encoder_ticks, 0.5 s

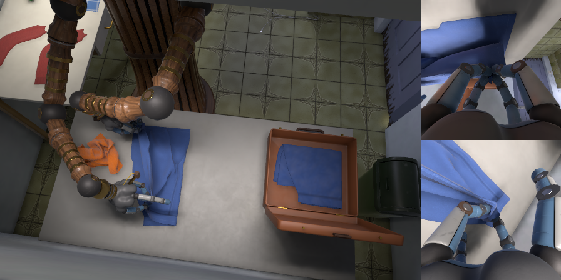R joints 30 50 -63 86 70 -80 48, 766 10 113, 8 58 -81, 99 -13 0, 1, tips 0 -15 178, 115 0 177, 0 6 179, -116 0 177. L joints -11 95 -118 104 99 -98 150, 427 -56 121, 8 62 -78, -77 -45 -44, 10, tips 0 16 176, 9 0 173, 1 -14 174, -13 1 174. Torso joints 345. Base. Camera 980 304 1477, -34 -2 -94, 1 100 -2
2384,2622,1327,3022,2843,1136,2599,1,0,-15,178,115,0,177,0,6,179,-116,0,177,1919,3132,702,3234,3170,928,3758,10,0,16,176,9,0,173,1,-14,174,-13,1,174,345,0,0,2048

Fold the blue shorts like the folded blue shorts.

2402,2600,1330,3023,2844,1148,2576,0,0,7,163,115,0,177,0,-27,151,-116,0,177,1879,3091,671,3178,3151,940,3751,0,0,-1,165,-12,0,158,0,9,158,10,0,158,342,0,0,2048
